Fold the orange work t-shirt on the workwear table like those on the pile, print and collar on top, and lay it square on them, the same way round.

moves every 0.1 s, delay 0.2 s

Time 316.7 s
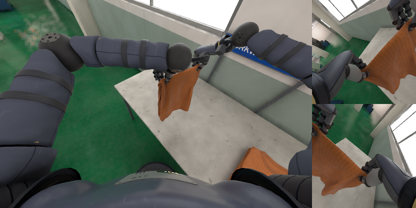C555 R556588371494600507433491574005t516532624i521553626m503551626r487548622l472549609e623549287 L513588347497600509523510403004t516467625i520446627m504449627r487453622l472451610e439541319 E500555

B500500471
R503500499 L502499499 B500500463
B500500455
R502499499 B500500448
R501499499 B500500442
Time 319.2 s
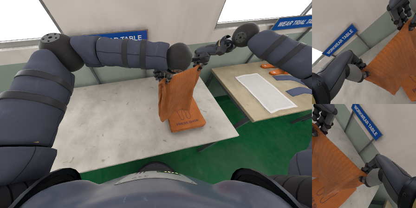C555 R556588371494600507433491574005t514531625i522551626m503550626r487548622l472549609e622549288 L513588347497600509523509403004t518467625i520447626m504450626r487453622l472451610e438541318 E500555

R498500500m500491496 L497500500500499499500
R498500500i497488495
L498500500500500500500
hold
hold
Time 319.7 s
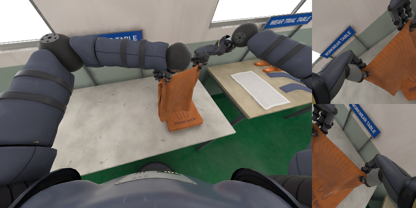C555 R556588371494600507433491573004t514531625i522551626m504550627r487548622l472549609e623549287 L513588347498600509523509403004t518467625i520447626m504450626r487453622l472451610e439541319 E500555

hold
hold
hold
hold
hold
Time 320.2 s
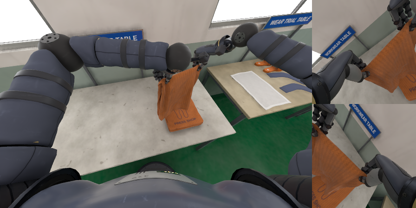C555 R555588371494600507433491573004t514531625i522551626m504550627r487548622l472549609e623549287 L513588347498600509523509403004t518467625i520447626m504450626r487453622l472451610e439541319 E500555

hold
hold
hold
hold
hold
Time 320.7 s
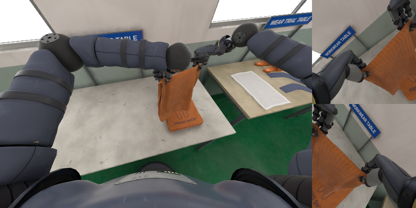C555 R555588371494600507433491574004t514531625i522551626m504550627r487548622l472549609e623549287 L513588347498600509523509403004t518467625i520447626m504450626r487453622l472451610e439541319 E500555

hold
hold
hold
hold
hold
hold
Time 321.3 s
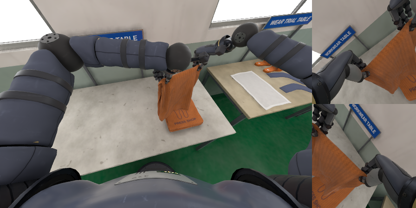C555 R556588371494600507433491574004t514531625i522551626m504550627r487548622l472549609e623549287 L513588347498600509523509403004t518467625i520447626m504450626r487453622l472451610e439541319 E500555

hold
R500500500 L500500500
R501500503501501501500 L500500504501501500500
R503500506 L501500508
R504499509501502502500 L501499511502502500500
R504499510502502502500 L502499512503502501500
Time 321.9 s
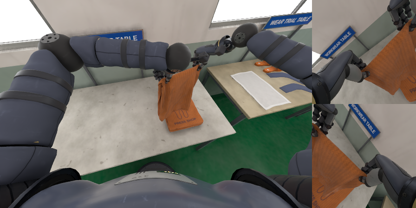C555 R556589372493599508433490574004t514531625i522551626m504550627r487548622l472549609e623549287 L513588348498599510522510403004t518467625i520447626m504450626r487453622l472451610e439541319 E500555

R504499510503502502500 L502499513503502501500
R504500511503502502500 L502499514503502500500
R505500512503503502500 L502500515504503500500
R505499513503503502500 L502500516504503501500
R504498514503503503500 L502499517504502501500
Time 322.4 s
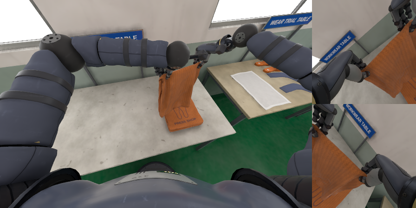C555 R558588378490599512437485576004t514531625i522551626m504550627r487548622l472549609e622551288 L514588356497599515519515403004t518467625i520447626m504450626r487453622l472451610e439541319 E500555

R504499514503502503500 L502499518505502501500
R505500514504502503500 L502500518505503501500e502499500
R505500514504503503500 L502500518505503500500e501499500
R504499515504503503500 L502499519505503500500e501499500
R504499516505503503500 L501500519505503501500
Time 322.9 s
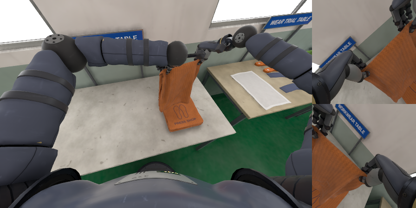C555 R560588386486597518441477577004t514531625i522551626m504550627r487548622l472549609e621553290 L515588366496597523514523404004t518467625i520447626m504450626r487453622l472451610e440541319 E500555

R503500517505503503500 L501499521506503501500
R503500517505503503500 L501500521506503500500
R503500517505503503500 L501500521506503500500
R503500517505503503500 L500500521506502500500
R502499518505502503500 L500500521506502500500
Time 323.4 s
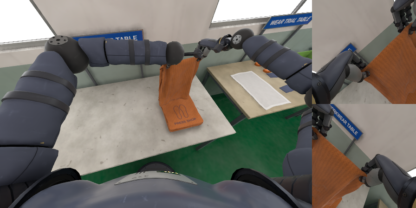C555 R562588395481594527447467578004t514531625i522551626m504550627r487548622l472549609e619555292 L516588377497595532508533406004t518467625i520447626m504450626r487453622l472451610e441542319 E500555

R502500518505502503500e493503507 L500500522507503500500e501501500
R502501518505503503500 L499500522507503500500
R502500518506503503500 L499500522507502500500
R502501518506502504500 L500501522507502500500
R501502519506502504500 L500502522507502500500
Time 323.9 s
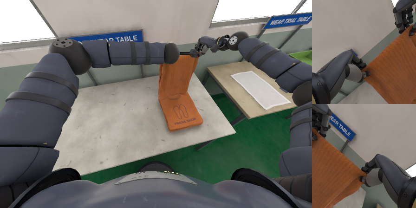C555 R563588405477590537453457577004t514531625i522551626m504550627r487548622l472549609e615558296 L516588390498590543504543410004t518467625i520447626m504450626r487453622l472451610e442544319 E500555

R501502519506503503500 L499502522507502500500
R500502518506502503500 L498502522507502500500
R500502517506502503500 L498503520507502500500e504504500
R499503516505502503500 L498503519506502500500
R499503515504502502500 L498502518505502500500
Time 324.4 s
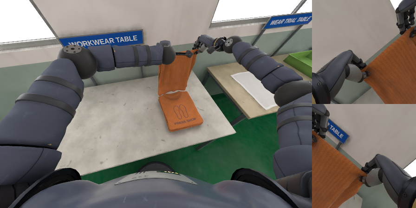C555 R563589416473584547459446573004t514532625i522551626m504550627r487548622l472549609e609564300 L516590402499584554500554416004t518467625i520447626m504450626r487453622l472451610e444548320 E500555

R499504514504502502500 L497503517505502500500
R498505514504501502500 L497505516505501499500
R498506514504501502500 L497507515504501499500
R498509513503501502500 L497509514504501500500
R498510511503502501500 L497511513503501500500
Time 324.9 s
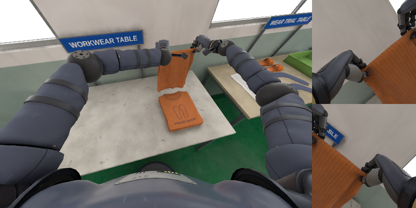C555 R563592425471579554463439570004t514532625i522551626m504550627r487548622l472549609e601570304 L515592412501579561498561421004t518467625i520447626m504450626r487453622l472451610e447552320 E500555

R498511508 L498511509502501500500
R499511505 L498510505
R499511502 L499510502501500500500
R499511500 L499510501
R500510500 L499511500e502504499
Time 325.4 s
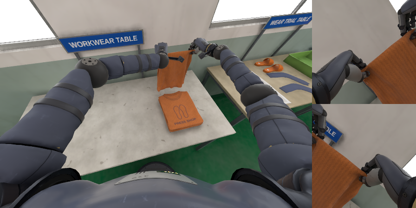C555 R562598430471577557465436569004t514532625i522551626m504550627r487548622l472549609e593575308 L514598418502577564497564423004t518467625i520447626m504450626r487453622l472451610e450558319 E500555

R500509500 L500509500e504501500
R500506500 L500505500e501501499
hold
R500498499501500501500
hold
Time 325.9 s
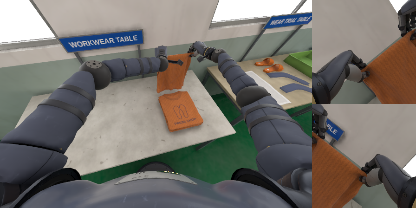C555 R562603430471577557465436569004t514532625i522551626m504550627r487548622l472549609e590578308 L514602418502577564497564423004t518467625i520447626m504450626r487453622l472451610e451560319 E500555

R500499499500500500500
hold
hold
hold
hold
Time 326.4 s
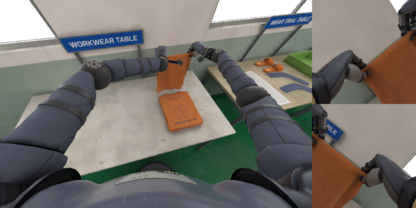C555 R562602430471577557465436568004t514532625i522551626m504550627r487548622l472549609e590578308 L514602418502577564497564423004t518467625i520447626m504450626r487453622l472451610e451560319 E500555

L500499499
R501498499 L500498498
hold
hold
hold
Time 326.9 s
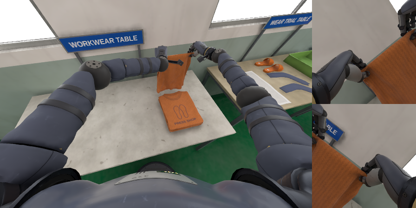C555 R562602430471577557465436568004t514532625i522551626m504550627r487548622l472549609e590578308 L514602418502577564497564423004t518467625i520447626m504450626r487453622l472451610e451560319 E500555

hold
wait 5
R501504497 L500504497
R501508493 L501508494500500499500
R502510491 L501510491
R502510490 L502510490
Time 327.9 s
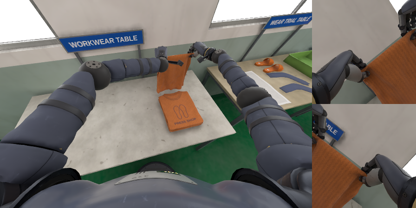C555 R562603429471577557465436568004t514532625i522551626m504550627r487548622l472549609e591578308 L514603417502577564497564423004t518467625i520447626m504450626r487453622l472451610e451560319 E500555

R503510489 L502511489
R503511489e512506490 L503511488
R503511488 L503511488
R503511486 L503512487
R504511485 L503512485
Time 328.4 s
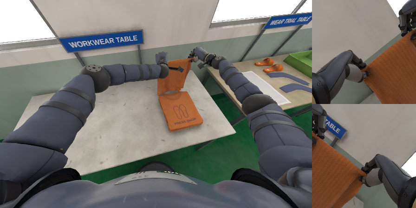C555 R563609424471577557465436568004t514532625i522551626m504550627r487548622l472549609e596583303 L516609412503577564498564423004t518467625i520447626m504450626r487453622l472451610e449563319 E500555

R504511484 L503511484
R504511483 L503511483e499502500
R504512482499500500500 L504512482499500500500
R504513482 L505512482
R505513482499500499500 L504513482499500500500
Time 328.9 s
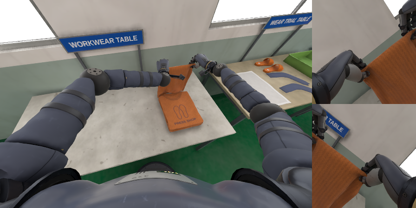C555 R565616415471577557465436569004t514532625i522551626m504550627r487548622l472549609e604587296 L518616404503577564498564423004t518467625i520447626m504450626r487453622l472451610e448566318 E500555

R505513482 L504513482499500500500
R504514482499500500500 L504514482
R504515482 L504516482499500500500
R505515482499500500500 L504515481499500500500e503506499
R504516481 L505516481
